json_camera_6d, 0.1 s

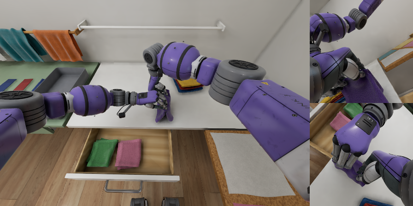R 49 -44 599, 66 47 58, -75 41 52, 1, tips 17 34 125, 21 51 126, 4 48 126, -12 47 121. L 45 21 546, 73 42 53, -68 45 58, 0, tips 13 -37 124, 21 -52 126, 2 -51 127, -12 -47 122. Base. Head 0 52. Camera 1356, 0 -62 -78
{"right": {"position": [0.049, -0.044, 0.599], "rotation": [-0.005, 0.780, -0.626, -0.750, 0.411, 0.518], "gripper": 0.001, "thumb": [0.017, 0.034, 0.125], "index": [0.021, 0.051, 0.126], "middle": [0.004, 0.048, 0.126], "ring": [-0.012, 0.047, 0.121]}, "left": {"position": [0.045, 0.021, 0.546], "rotation": [0.001, 0.787, -0.617, -0.679, 0.454, 0.577], "gripper": 0.000, "thumb": [0.013, -0.037, 0.124], "index": [0.021, -0.052, 0.126], "middle": [0.002, -0.051, 0.127], "ring": [-0.012, -0.047, 0.122]}, "base": [0.000, 0.000, 0.000], "head": [0.000, 0.902]}

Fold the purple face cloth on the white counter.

{"right": {"position": [0.054, -0.041, 0.602], "rotation": [-0.005, 0.780, -0.626, -0.718, 0.432, 0.545], "gripper": 0.000, "thumb": [0.020, 0.075, 0.103], "index": [0.018, 0.025, 0.112], "middle": [0.006, 0.036, 0.119], "ring": [-0.012, 0.047, 0.121]}, "left": {"position": [0.051, 0.023, 0.550], "rotation": [0.010, 0.785, -0.619, -0.642, 0.480, 0.598], "gripper": 0.000, "thumb": [0.020, -0.077, 0.103], "index": [0.019, -0.027, 0.114], "middle": [0.005, -0.035, 0.119], "ring": [-0.012, -0.047, 0.122]}, "base": [0.000, 0.000, 0.000], "head": [0.000, 0.903]}
